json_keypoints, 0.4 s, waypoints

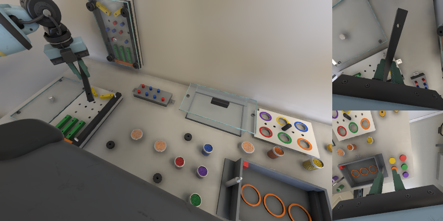R 373 -366 182, 0 0 -100, 0 -100 0, 26. L 467 488 94, 1 -5 -100, 78 -62 3, 17. Base. Camera 210 30 429, 55 24 -80, 40 -91 0
{"right": {"points": [372.1, -366.4, 302.2, 372.5, -343.5, 182.2, 372.5, -389.4, 182.2]}, "left": {"points": [465.9, 493.8, 213.7, 481.2, 476.6, 94.4, 451.9, 499.9, 93.2]}, "base": [0.0, 0.0, 0.000]}

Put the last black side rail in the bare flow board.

{"right": {"points": [372.4, -366.7, 302.2, 372.4, -343.8, 182.2, 372.4, -389.7, 182.2]}, "left": {"points": [425.4, 496.1, 213.6, 428.6, 477.2, 94.3, 415.2, 503.6, 93.4]}, "base": [0.4, 0.1, 0.001]}
